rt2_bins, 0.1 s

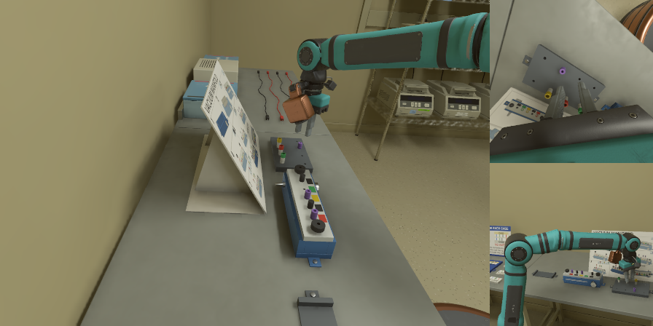R 339 -649 96, 0 1 -100, -53 85 1, 26. Base. Camera 745 104 468, -24 -82 -52, -97 25 6

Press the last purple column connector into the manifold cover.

0 127 125 122 128 128 128 194 128 128 128
